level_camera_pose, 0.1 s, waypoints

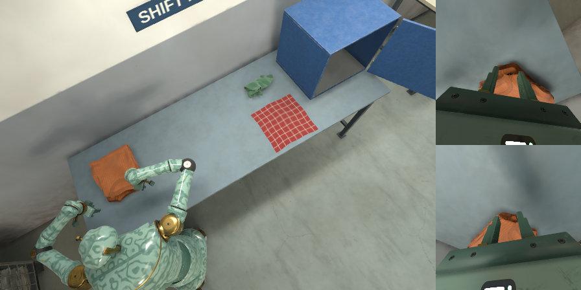R -607 1380 346, -12 99 7, -7 6 -100, 36. L -896 1379 197, 0 99 14, -89 -6 46, 40. Base. Camera 1547, -10 92 39, 99 11 0
R348845337488599507493506400036 L276845299500599514411494546040 B500500500

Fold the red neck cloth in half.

R350846333490599505507505400036 L278846296502599510418496557040
